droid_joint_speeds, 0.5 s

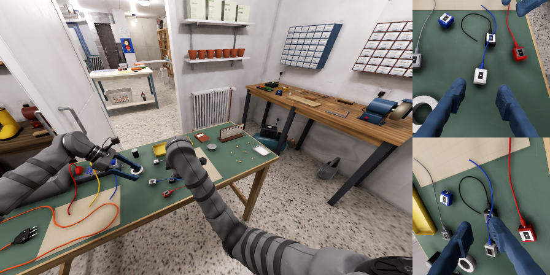R joints 31 -11 -29 111 60 -151 0, 551 9 102, 48 12 -87, -87 -1 -49, 24. L joints 62 45 -57 81 -106 96 -91, 594 188 98, -1 -63 -78, -100 1 0, 43. Camera 105 -22 594, 79 -20 -58, -25 -97 0

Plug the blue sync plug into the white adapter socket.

[0.00, 0.00, 0.00, 0.00, 0.00, 0.00, 0.00, 0.80, 0.00, 0.00, 0.00, 0.00, 0.00, 0.00, 0.00, 0.65]
